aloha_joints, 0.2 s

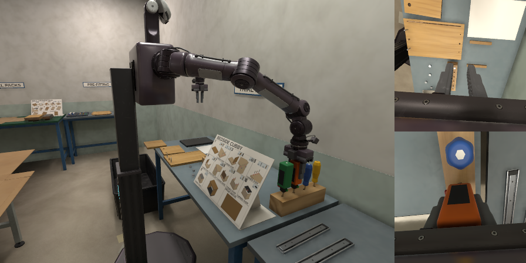R joints 81 47 -121 47 -56 19 98, 541 -497 162, 1 -1 -100, 0 -100 1, 42. L joints 125 58 -120 111 -84 16 49, 448 289 413, 0 0 -100, 100 0 0, 22. Torso joints 926. Base. Camera -185 -1054 556, 40 88 -24, 91 -42 0
[2.180, 1.014, -2.095, 1.936, -1.466, 0.284, 0.853, 0.20, 1.417, 0.815, -2.114, 0.819, -0.983, 0.333, 1.707, 0.38, 0.926, 0.000, 0.000, 0.000]

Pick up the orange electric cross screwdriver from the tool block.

[2.181, 1.016, -2.095, 1.939, -1.466, 0.283, 0.853, 0.20, 1.446, 0.836, -2.110, 0.850, -1.008, 0.321, 1.702, 0.29, 0.926, 0.000, 0.000, 0.000]
